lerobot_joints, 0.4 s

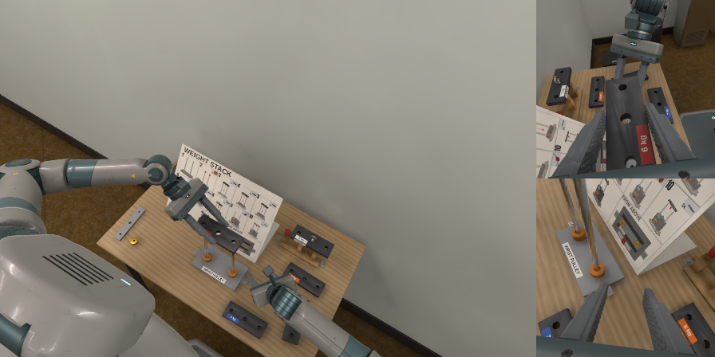R joints 40 40 -90 113 20 -44 -145, 471 -47 865, 35 50 -79, 82 -57 0, 50. L joints 32 52 -54 118 -90 54 -47, 463 110 1038, 0 -76 -64, -100 0 0, 56. Torso joints 921. Base. Camera 81 -188 2047, 52 22 -83, 51 -85 9
{"right_j1.pos": 39.6, "right_j2.pos": 40.1, "right_j3.pos": -89.6, "right_j4.pos": 113.4, "right_j5.pos": 19.7, "right_j6.pos": -44.0, "right_j7.pos": -145.2, "right_grip.pos": 39, "left_j1.pos": 32.5, "left_j2.pos": 52.3, "left_j3.pos": -53.5, "left_j4.pos": 118.0, "left_j5.pos": -90.2, "left_j6.pos": 54.2, "left_j7.pos": -46.5, "left_grip.pos": 44, "t1.pos": 920.8, "forward.pos": 0.0, "left.pos": 0.0, "turn_left.pos": 0.0}

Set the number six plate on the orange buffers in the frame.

{"right_j1.pos": 39.5, "right_j2.pos": 40.1, "right_j3.pos": -89.6, "right_j4.pos": 113.4, "right_j5.pos": 19.6, "right_j6.pos": -44.0, "right_j7.pos": -145.2, "right_grip.pos": 39, "left_j1.pos": 31.3, "left_j2.pos": 52.1, "left_j3.pos": -53.7, "left_j4.pos": 116.7, "left_j5.pos": -90.0, "left_j6.pos": 53.4, "left_j7.pos": -48.7, "left_grip.pos": 35, "t1.pos": 921.1, "forward.pos": 0.0, "left.pos": 0.0, "turn_left.pos": 0.0}
